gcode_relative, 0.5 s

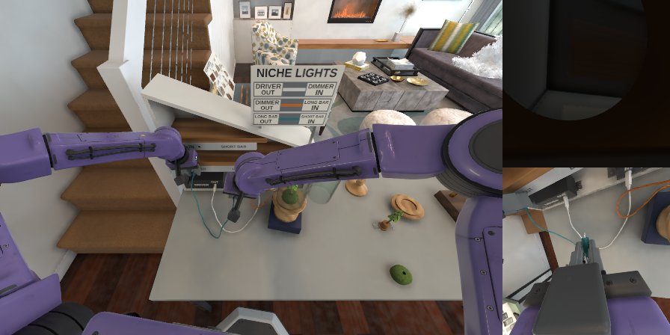R 461 110 184, 31 33 -89, 12 -94 -31, 12. L 565 293 150, 33 -4 -94, 14 -99 9, 26. Base. Camera 131 11 675, 68 9 -73, 14 -99 0

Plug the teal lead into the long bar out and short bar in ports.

T1 G91 G1 X0.7 Y0.6 Z0.2 A0.0 B0.0 C0.0 S0.4
T2 G91 G1 X-40.2 Y2.7 Z27.8 A0.0 B-0.1 C0.2 S44.6
M100 (base) -0.3 0.0 0.0
